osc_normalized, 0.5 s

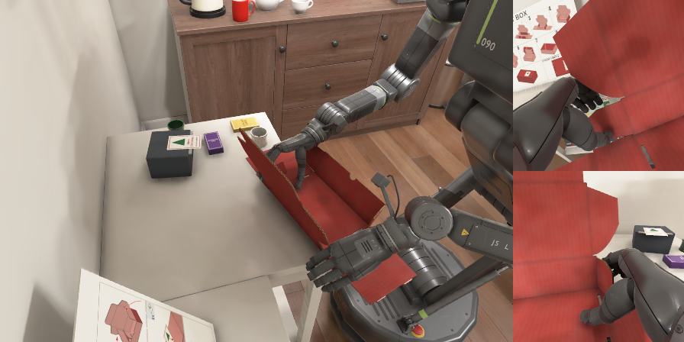R 495 -87 812, 40 60 -69, 92 -23 33, 80, tips 16 1 125, 20 97 126, 4 95 125, -13 95 122, -28 96 106. L 494 175 814, 33 -27 -90, -93 -26 -26, 47, tips 15 -15 124, 21 -77 125, 4 -78 125, -12 -78 121, -28 -80 109. Base. Camera 736 518 1444, -20 -71 -68, -96 27 0

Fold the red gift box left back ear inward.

[0.000, 0.000, 0.000, 0.000, 0.000, 0.000, -0.35, 0.001, -0.017, 0.002, 0.005, -0.008, -0.004, 0.000, 0.000, 0.000, 0.000, 0.000, 0.000, 0.000, 0.000, 0.000, -0.032, 0.001, -0.066, 0.000, 0.000, 0.000, 0.03, 0.000, 0.000, 0.000, 0.000, 0.000, 0.000, 0.000, 0.000, 0.000, 0.000, 0.000, 0.000, 0.000, 0.000, 0.000, 0.000, 0.000, 0.000]
